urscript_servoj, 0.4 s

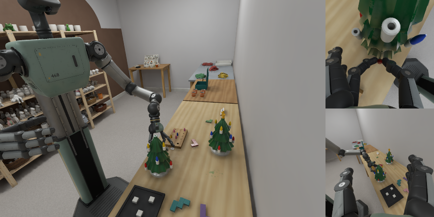R joints 21 63 -7 94 -63 50 132, 533 -281 492, 22 97 -11, 97 -23 -3, 126, tips 0 -75 145, 23 74 147, 0 74 147, -23 74 147. L joints 12 31 -19 89 -60 -33 123, 540 179 95, 34 -42 -84, -77 -63 1, 9, tips 0 14 145, 23 -89 140, 0 -12 147, -23 -88 140. Torso joints 925. Base. Camera 1010 -387 688, -53 73 -42, 83 55 -9
servoj([0.3694, 1.1079, -0.1210, 1.6373, -1.1038, 0.8731, 2.3082]) # right
rq_move(0) # right
set_thumb([0.000, -0.075, 0.145]) # right
set_index([0.023, 0.074, 0.147]) # right
set_middle([0.000, 0.074, 0.147]) # right
set_ring([-0.023, 0.074, 0.147]) # right
servoj([0.2041, 0.5366, -0.3301, 1.5612, -1.0399, -0.5813, 2.1500]) # left
rq_move(237) # left
set_thumb([0.000, 0.014, 0.145]) # left
set_index([0.023, -0.089, 0.140]) # left
set_middle([0.000, -0.012, 0.147]) # left
set_ring([-0.023, -0.088, 0.140]) # left
set_torso([0.925])
set_base([0.000, 0.000, 0.0000])

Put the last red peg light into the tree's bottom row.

servoj([0.1999, 0.5318, -0.3356, 1.5439, -1.0188, -0.5765, 2.1267]) # left
rq_move(255) # left
set_thumb([0.000, 0.010, 0.144]) # left
set_index([0.023, -0.088, 0.140]) # left
set_middle([0.000, -0.006, 0.145]) # left
set_base([0.000, 0.000, -0.0003])
